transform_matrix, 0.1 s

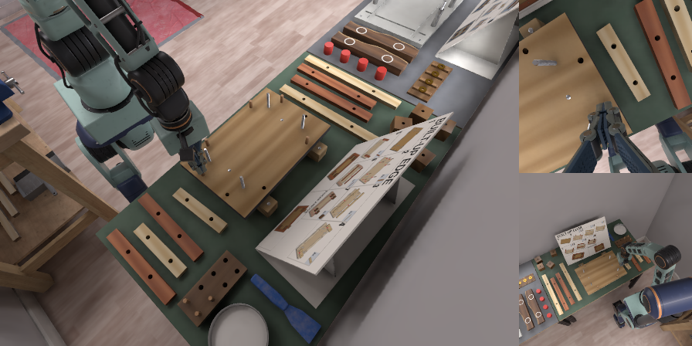R 360 57 104, 1 1 -100, -11 -99 -1, 0. Base. Camera 751 -44 706, -40 29 -87, 66 75 -5
matrix: 0.994 -0.113 0.013 0.360 -0.113 -0.994 0.007 0.057 0.012 -0.008 -1.000 0.104; gripper: 0.000
base: 0.000 0.000 0.000

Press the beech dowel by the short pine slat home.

matrix: 0.994 -0.114 0.004 0.359 -0.114 -0.994 0.004 0.056 0.003 -0.004 -1.000 0.102
